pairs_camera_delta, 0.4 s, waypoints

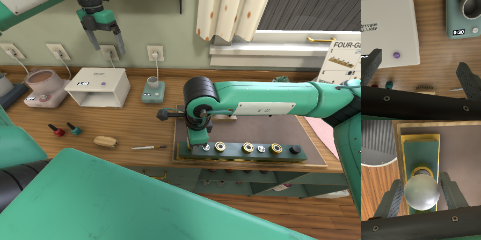R 43 77 463, 0 61 79, -11 -79 60, 55. L -281 -283 531, 0 61 79, 95 25 -20, 110. Base. Camera 1367, 0 -61 -79

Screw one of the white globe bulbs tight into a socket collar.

R: position x=+0 y=+0 z=+0 rotation rx=-0.1 ry=-34.3 rz=-45.0 | L: position x=+0 y=+0 z=+0 rotation rx=+0.0 ry=-0.1 rz=+0.0
